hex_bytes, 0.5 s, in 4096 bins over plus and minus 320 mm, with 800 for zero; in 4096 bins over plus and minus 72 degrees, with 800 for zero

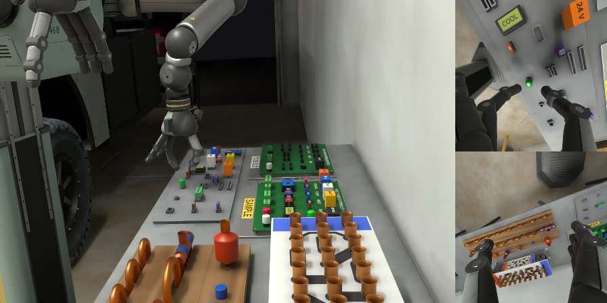R -252 75 787, 0 100 0, 37 0 93, 126, tips 0 -75 145, 23 74 147, 0 74 147, -23 74 147. L -136 380 1247, 0 100 0, 83 0 -56, 33, tips 0 26 145, 23 -102 129, 0 -24 147, -23 -100 131. Base. Camera 448, -2 27 96, 100 6 0

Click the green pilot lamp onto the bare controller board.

8008027FF8008008000008008008008008008008008008008008008007DF7EA83A80380780FBD2800800800800800800800800800800800800800800800
